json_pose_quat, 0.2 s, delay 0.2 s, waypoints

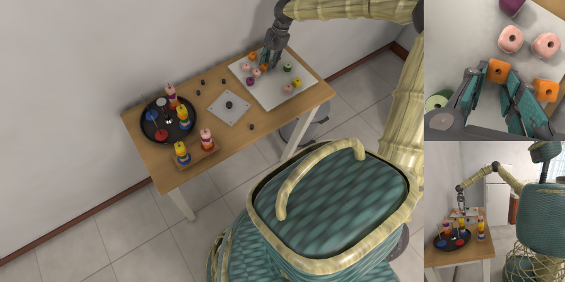R 794 -192 39, -12 18 -98, 85 52 -1, 30. Base. Camera 50 148 905, 44 -3 -90, -19 -98 -6
{"arm": {"position": [0.794, -0.192, 0.039], "rotation": [0.098, -0.486, -0.867, -0.052], "gripper": 0.030}, "base": [0.000, 0.000, 0.000]}

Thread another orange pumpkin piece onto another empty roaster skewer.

{"arm": {"position": [0.785, -0.173, 0.099], "rotation": [0.101, -0.434, -0.894, -0.047], "gripper": 0.028}}
